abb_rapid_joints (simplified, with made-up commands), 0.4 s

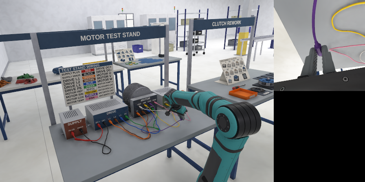R joints 16 -20 126 -30 64 75, 443 -210 93, 8 -48 -87, 99 17 -1, 12. Base. Camera -438 643 735, 82 -46 -33, -51 -86 -5
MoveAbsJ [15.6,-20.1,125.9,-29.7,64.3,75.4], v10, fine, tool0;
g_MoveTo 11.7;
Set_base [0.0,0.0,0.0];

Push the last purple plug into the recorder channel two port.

MoveAbsJ [24.3,-19.2,123.9,-24.2,54.7,52.1], v150, fine, tool0;
g_MoveTo 0.0;
Set_base [0.1,0.0,0.0];
